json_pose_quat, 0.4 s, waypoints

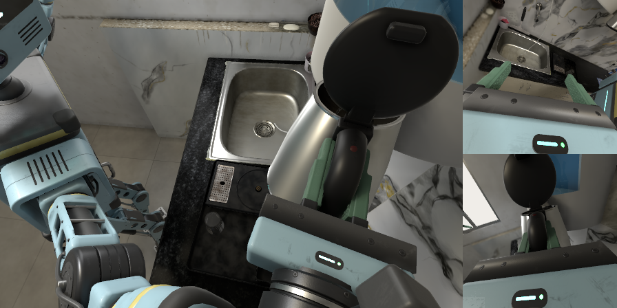R 369 -658 705, 86 50 -6, 50 -87 0, 21. L 437 345 514, 45 -77 -45, -75 -60 27, 110. Camera 218 -695 926, 27 43 -86, 79 -61 -6
{"right": {"position": [0.369, -0.658, 0.705], "rotation": [0.178, -0.703, -0.190, -0.662], "gripper": 0.021}, "left": {"position": [0.437, 0.345, 0.514], "rotation": [0.327, 0.795, -0.304, 0.411], "gripper": 0.110}}

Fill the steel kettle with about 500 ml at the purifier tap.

{"right": {"position": [0.368, -0.658, 0.708], "rotation": [0.178, -0.699, -0.189, -0.666], "gripper": 0.000}, "left": {"position": [0.437, 0.346, 0.514]}}
